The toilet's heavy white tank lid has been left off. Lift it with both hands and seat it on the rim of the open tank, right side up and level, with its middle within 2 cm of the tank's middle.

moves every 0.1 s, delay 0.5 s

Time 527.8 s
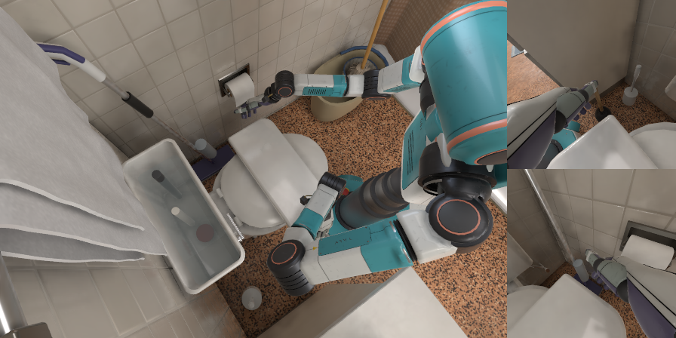C571 R500767391483579441426529560000t565596579i523587610m505591616r486585611l467575596e609719400 L550769290460591510462473588000t565404580i523413609m505410616r487415611l467425596e524683250

Re499512504 L500501500e495510500
Re499509503 Le496508500
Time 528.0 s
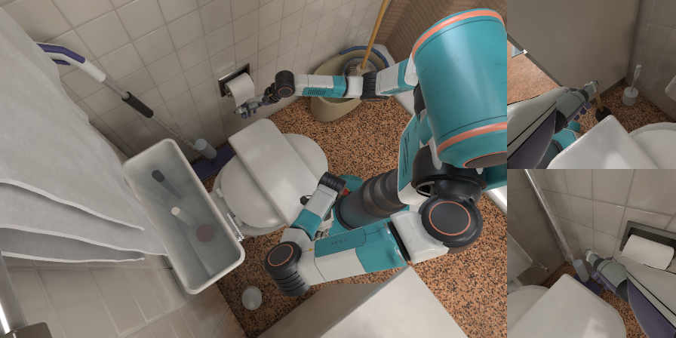C571 R500767391483579441426529560000t565596579i523587610m505591616r486585611l467575596e609723402 L550769290460591510462473588000t565404580i523413609m505410616r487415611l467425596e523686250

hold
R500501500
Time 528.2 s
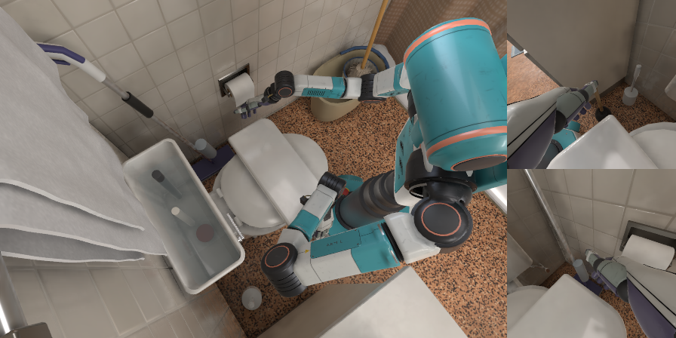C571 R499768391483579441426529560000t565596579i523587610m505591616r486585611l467575596e609728403 L550769290460591510462473588000t565404580i523413609m505410616r487415611l467425596e521689249

Re499502500 Le499502500
hold
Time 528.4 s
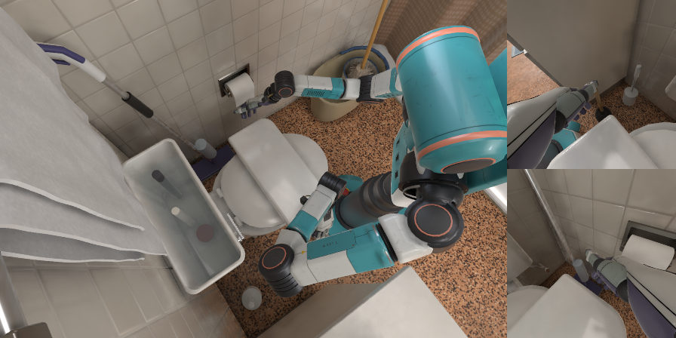C571 R499768391483579441426529560000t565596579i523587610m505591616r486585611l467575596e609731404 L550769290460591510462473588000t565404580i523413609m505410616r487415611l467425596e519692249

hold
hold
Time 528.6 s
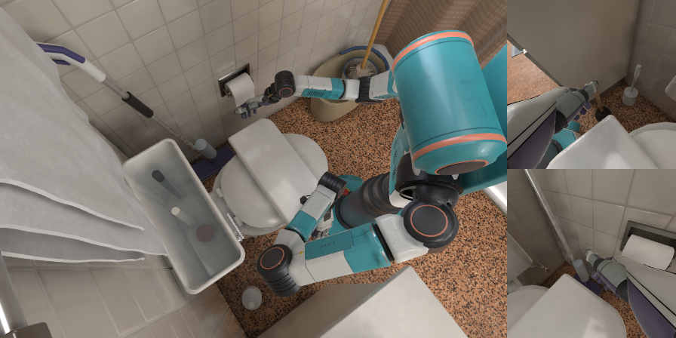C571 R500768391483579441426529560000t565596579i523587610m505591616r486585611l467575596e609733405 L550769290460591510462473588000t565404580i523413609m505410616r487415611l467425596e519694249

hold
R499511501 L499511500
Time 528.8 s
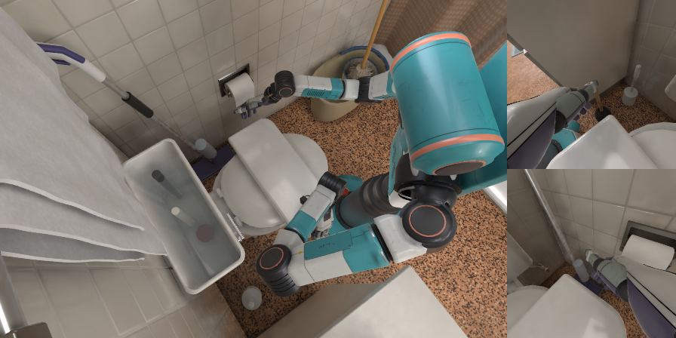C571 R499767391483579441426529560000t565596579i523587610m505591616r486585611l467575596e609733405 L549769290460591510462473588000t565404580i523413609m505410616r487415611l467425596e518694249

R498523501 L498523501
R498533501 L498533502
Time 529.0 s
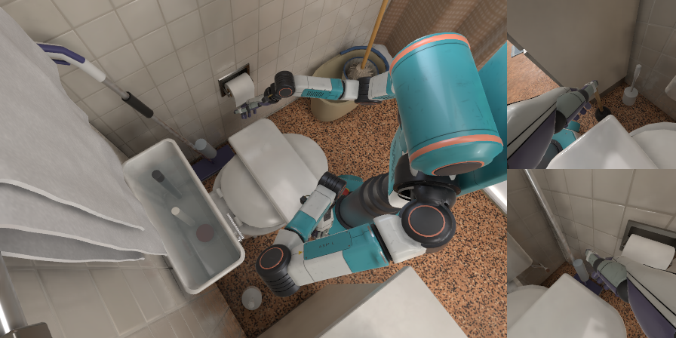C571 R500768391484579441426529560000t565596579i523587610m505591616r486585611l467575596e608734405 L550769290460591510462473588000t565404580i523413609m505410616r487415611l467425596e518695249

R499538501 L499538501
R500535501 L500535500
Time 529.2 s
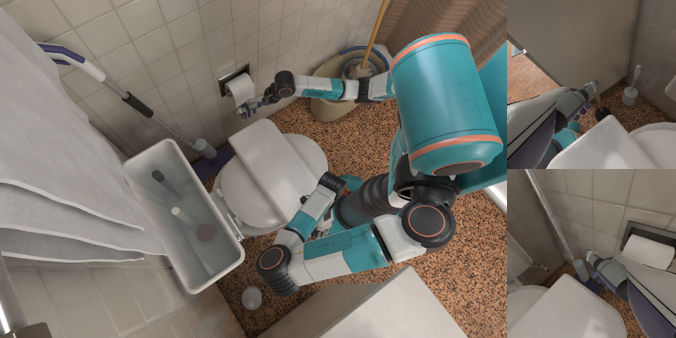C571 R499768391483579441426529560000t565596579i523587610m505591616r486585611l467575596e608734405 L550769290460591510462473588000t565404580i523413609m505410616r487415611l467425596e518695249

R500528500 L500527501
R501519498 L499519502
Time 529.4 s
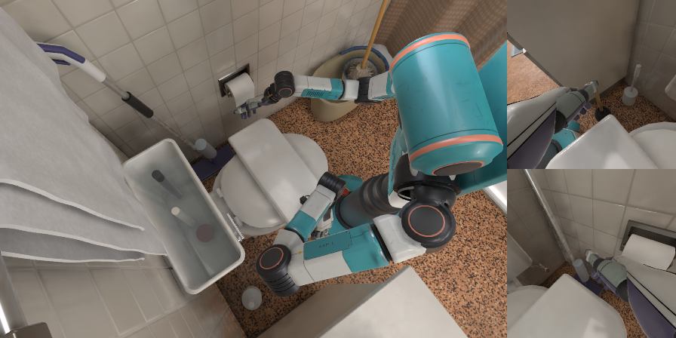C571 R499769391483579441425529560000t565596579i523587610m505591616r487585611l467575596e608734404 L549771290460591510462473588000t565404580i523413609m505410616r487415611l467425596e519695249

R502513496i500495499m500494499r500495499l501495499 L498513503i500506499m500506499r500505499l501504499
R504507495m500495499l501496500 L497507505i500504500m500505499
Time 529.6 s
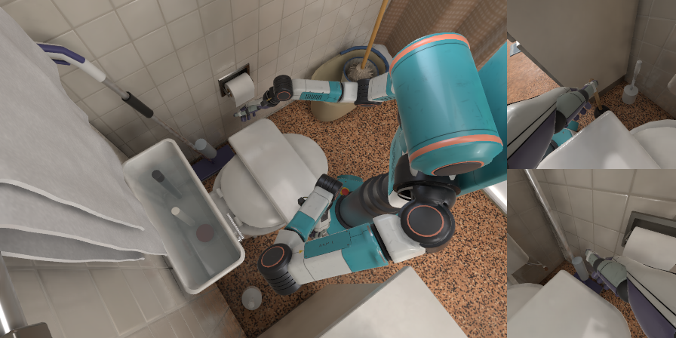C571 R499777391484579441425529560000t565596579i523587610m505591616r487585611l467575596e608735403 L549778291460591510462473588000t565404580i523413609m505410616r487415611l467425596e520698250

R505503494t499500500i500495499m500495499r500495499l501496499 L496502506t499500500i500505499m500505499r500505499
Rt498501500i500495499m500495499r501495499l501497499 L498500504i500505499m500505499r500505499l500504499
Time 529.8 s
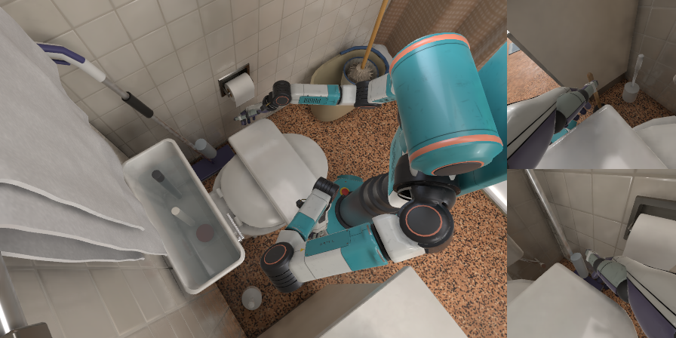C571 R499785392484579441425529560000t565596579i523587610m505591616r487585611l467575596e608736401 L549786291460591510462473589000t565404580i523413609m505410616r487415611l467425596e522702251

Rt500500501i500498500m500497500r500497500l500498500 L499500502i500503500m500503500r500503499l500502500
R500499499i500498500r500499500 Lt501501500i500501500m500501500
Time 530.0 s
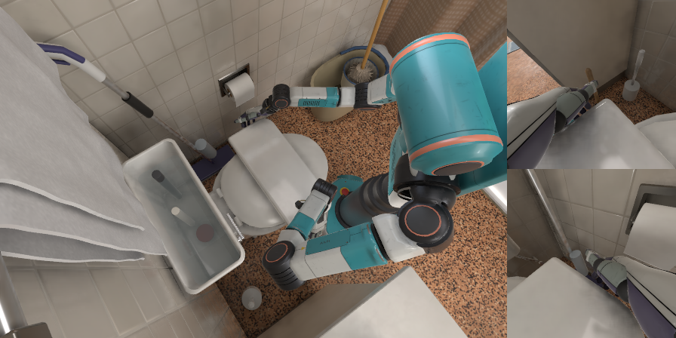C571 R499789391484579441425529560000t565596579i523587610m505591616r487585611l467575596e607736400 L548791291460591510462473589000t565404580i523413609m505410616r487415611l467425596e523704252

Ri499500500m500490497r501490497l501492498 Lt501501500i499509497m500510497r501510497l501508498
Rm500484495r501486494l502488496 Li499514495m500515494r501515495l502512496
